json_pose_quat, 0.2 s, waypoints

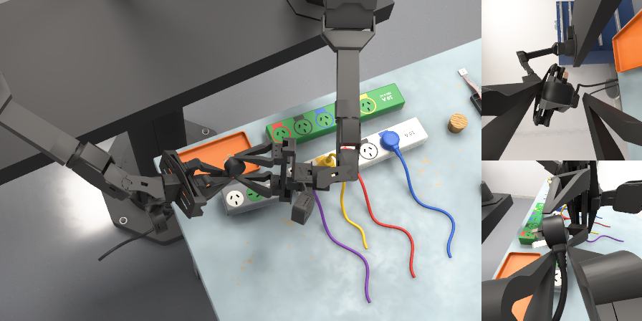R 454 -1 956, 14 89 -44, 95 1 32, 15. L 454 33 968, -51 -86 -4, 27 -11 -96, 56. Camera 895 -220 2094, -37 21 -91, 46 89 2
{"right": {"position": [0.454, -0.001, 0.956], "rotation": [0.264, -0.535, -0.659, -0.458], "gripper": 0.015}, "left": {"position": [0.454, 0.033, 0.968], "rotation": [0.085, -0.291, -0.660, 0.687], "gripper": 0.056}}

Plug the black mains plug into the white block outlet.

{"right": {"position": [0.456, -0.002, 0.954], "rotation": [0.263, -0.536, -0.659, -0.457], "gripper": 0.005}, "left": {"position": [0.454, 0.033, 0.971], "rotation": [0.084, -0.291, -0.658, 0.689], "gripper": 0.026}}
